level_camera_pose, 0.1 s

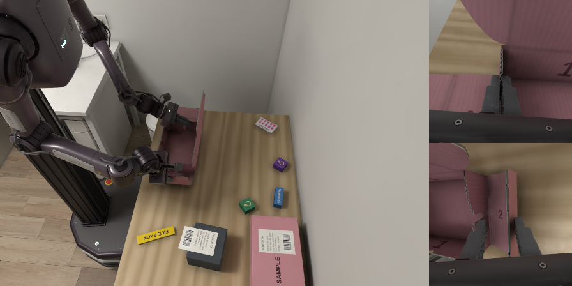R -163 918 587, 22 91 34, -6 36 -93, 36. L -108 960 872, 87 49 -10, -11 0 -99, 2. Base. Camera 1014, 0 78 62, 100 0 0
R459729397522591534494536407036 L473740468587549490489500401002 B500500500

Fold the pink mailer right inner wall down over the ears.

R460724405520591535498537407035 L473742467586550489487500401000
